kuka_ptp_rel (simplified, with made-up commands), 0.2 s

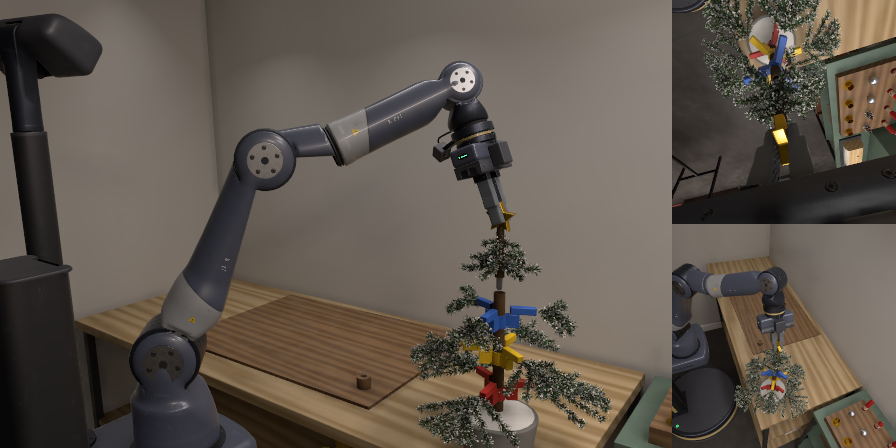R joints 45 34 33 -14 99 42, 413 -432 424, 0 -34 -94, 100 -2 0, 11. Torso joints 507. Base. Camera -466 -814 590, 76 63 -18, 63 -77 -4

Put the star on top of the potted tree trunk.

PTP_REL {A1 0.13, A2 -0.20, A3 1.39, A4 0.07, A5 -1.18, A6 0.18}
GRIP(0.0)
